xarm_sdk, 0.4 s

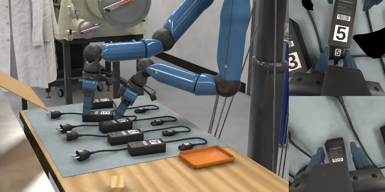R 608 82 900, 13 0 -99, -1 -100 0, 65. L 488 89 874, 49 0 -87, -1 -100 -1, 37. Base. Camera 364 1771 1445, 1 -96 -28, -100 -1 0
right.set_servo_cartesian([608.2, 81.9, 900.2, -179.7, -7.4, -0.6])
right.set_gripper_position(592)
left.set_servo_cartesian([487.8, 89.0, 874.5, -179.6, -29.6, -1.0])
left.set_gripper_position(331)
base.move(0.0, 0.0, 0.0)

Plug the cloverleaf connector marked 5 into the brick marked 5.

right.set_servo_cartesian([568.2, 23.3, 931.4, -179.3, -11.3, 3.5])
right.set_gripper_position(366)
left.set_servo_cartesian([488.6, 88.4, 873.1, -179.4, -29.6, -1.1])
left.set_gripper_position(332)
base.move(-0.2, 0.0, 0.0)
